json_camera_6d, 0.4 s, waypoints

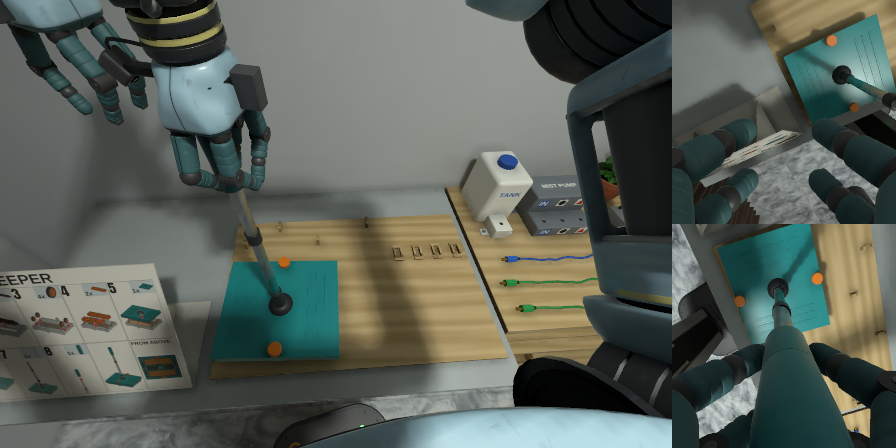R -110 -57 323, 1 58 82, 25 -79 56, 20, tips 19 -16 129, 19 20 131, -19 4 131, -19 -4 130. L -274 -150 340, 0 61 79, 92 32 -25, 34, tips 19 25 131, 19 -25 131, -19 -25 131, -19 25 131. Base. Camera 687, 0 -61 -79
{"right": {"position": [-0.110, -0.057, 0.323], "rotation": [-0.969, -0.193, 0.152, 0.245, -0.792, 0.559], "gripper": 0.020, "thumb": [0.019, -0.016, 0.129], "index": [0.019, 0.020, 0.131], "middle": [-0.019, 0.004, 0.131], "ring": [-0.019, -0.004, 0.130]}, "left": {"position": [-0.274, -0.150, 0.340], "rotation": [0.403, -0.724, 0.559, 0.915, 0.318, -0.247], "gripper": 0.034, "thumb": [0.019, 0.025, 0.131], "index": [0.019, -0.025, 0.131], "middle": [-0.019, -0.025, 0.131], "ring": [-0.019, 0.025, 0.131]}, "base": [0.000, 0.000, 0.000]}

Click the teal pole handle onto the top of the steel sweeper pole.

{"right": {"position": [-0.110, -0.047, 0.337], "rotation": [-0.971, -0.174, 0.163, 0.236, -0.791, 0.564], "gripper": 0.006, "thumb": [0.019, 0.013, 0.112], "index": [0.019, -0.027, 0.098], "middle": [-0.019, -0.038, 0.091], "ring": [-0.019, 0.037, 0.091]}, "left": {"position": [-0.275, -0.151, 0.341], "rotation": [0.403, -0.724, 0.560, 0.915, 0.318, -0.247], "gripper": 0.033, "thumb": [0.018, 0.025, 0.130], "index": [0.019, -0.025, 0.131], "middle": [-0.019, -0.025, 0.131], "ring": [-0.019, 0.024, 0.130]}, "base": [0.000, 0.000, 0.000]}
